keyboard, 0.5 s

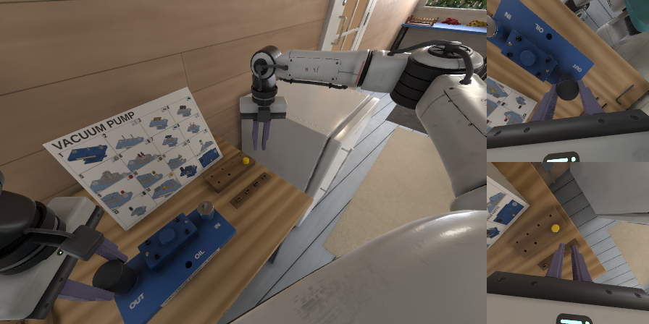R 55 395 460, 0 100 0, 100 0 2, 17. L -241 375 74, 0 100 0, 4 0 -100, 47. Base. Camera 1313, 0 72 70, 100 0 0

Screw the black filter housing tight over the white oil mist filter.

L> f9 x6
